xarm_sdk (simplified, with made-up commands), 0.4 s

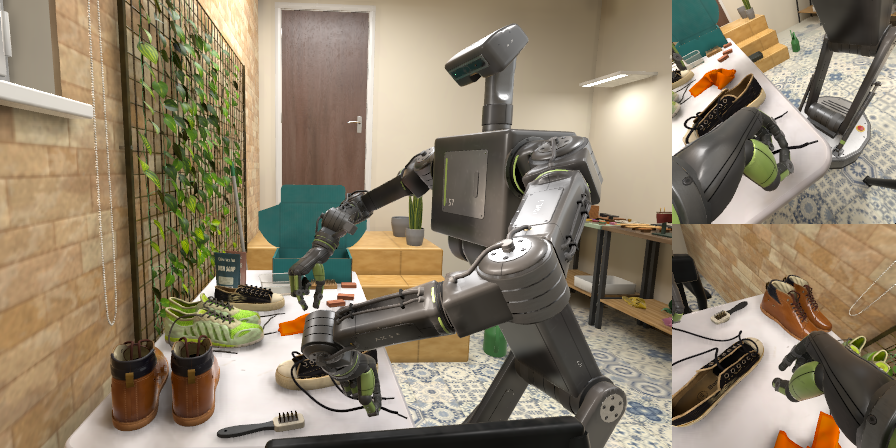R 419 -132 141, -5 26 -96, 98 20 0, 5, tips 15 33 125, 15 61 126, 6 44 74, -10 40 67, -21 39 60. L 364 165 34, -31 14 -94, 43 90 -1, 0, tips 18 -37 107, 20 -51 108, 7 -45 67, -10 -42 59, -22 -41 53. Base. Camera 643 811 467, -29 -95 -13, -96 29 2
right.set_servo_cartesian([418.7, -131.8, 140.7, 179.9, -15.4, 101.5])
right.set_gripper_position(40)
right.move_thumb(15.2, 32.6, 124.7)
right.move_index(15.4, 60.8, 125.8)
right.move_middle(6.4, 43.5, 74.4)
right.move_ring(-9.9, 40.2, 66.6)
right.move_little(-21.3, 39.1, 59.6)
left.set_servo_cartesian([363.7, 165.5, 33.8, -179.5, -19.6, 154.4])
left.set_gripper_position(0)
left.move_thumb(17.7, -37.2, 106.6)
left.move_index(19.6, -51.4, 108.5)
left.move_middle(6.7, -44.6, 66.5)
left.move_ring(-9.9, -42.0, 59.3)
left.move_little(-21.8, -41.1, 53.5)
base.move(0.0, 0.0, 0.0)

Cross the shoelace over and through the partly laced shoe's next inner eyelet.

right.set_servo_cartesian([418.5, -131.7, 140.8, 179.9, -15.3, 101.5])
right.set_gripper_position(36)
right.move_thumb(15.3, 32.7, 124.8)
right.move_index(15.6, 61.2, 125.7)
right.move_middle(6.3, 43.4, 74.6)
right.move_ring(-9.9, 40.2, 66.7)
right.move_little(-21.1, 39.1, 59.7)
left.set_servo_cartesian([411.3, 151.9, 102.4, -176.1, -13.9, 171.2])
left.move_thumb(17.7, -40.8, 105.2)
left.move_index(20.2, -47.3, 106.1)
left.move_middle(6.7, -44.6, 66.6)
left.move_ring(-10.0, -42.0, 59.4)
left.move_little(-21.5, -40.8, 53.1)
base.move(-0.2, -0.1, 0.0)
